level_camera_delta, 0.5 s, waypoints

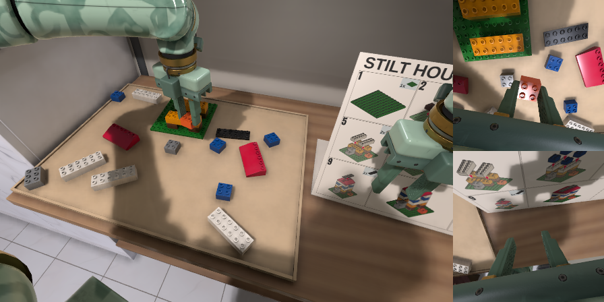R 281 310 196, 0 100 -1, 97 0 -24, 43. L -87 325 399, 2 100 -1, 85 -2 -52, 30. Base. Head 27 48. Camera 440, 0 74 67, 100 0 0

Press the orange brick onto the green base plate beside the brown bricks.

R500500500 L405531617501467502470 B500500500 E500500
